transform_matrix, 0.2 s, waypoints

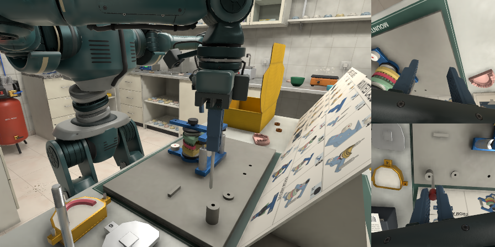R 564 -173 172, 0 0 -100, -28 96 0, 12. L 375 187 116, 23 -25 -94, 56 83 -8, 50. Base. Camera 696 -471 317, -51 79 -33, 84 54 2
right matrix: -0.961 -0.277 -0.003 0.564 -0.277 0.961 -0.001 -0.173 0.003 0.000 -1.000 0.172; gripper: 0.012
left matrix: -0.797 0.559 0.227 0.375 0.508 0.825 -0.246 0.187 -0.325 -0.080 -0.942 0.116; gripper: 0.050
base: 0.000 0.000 0.000

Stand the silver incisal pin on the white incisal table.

right matrix: -0.936 -0.352 -0.003 0.533 -0.352 0.936 -0.001 -0.146 0.003 0.000 -1.000 0.183; gripper: 0.000
left matrix: -0.793 0.564 0.233 0.375 0.511 0.822 -0.251 0.187 -0.332 -0.080 -0.940 0.116
base: -0.001 0.000 0.000
